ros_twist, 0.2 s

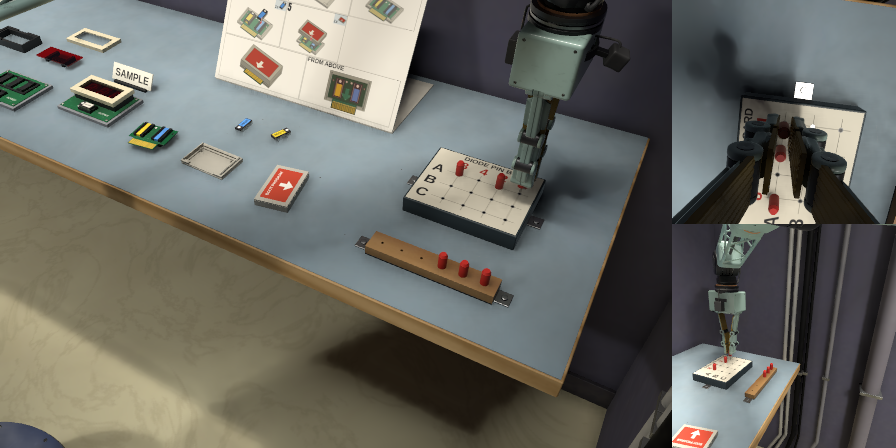R 765 804 922, 0 0 -100, 0 -100 0, 11. Camera 891 49 1514, -38 60 -70, 86 51 -3

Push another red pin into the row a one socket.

twist: {linear: {x: 0.001, y: 0.000, z: -0.046}, angular: {x: 0.00, y: 0.00, z: 0.00}}
gripper: {position: 0.000}
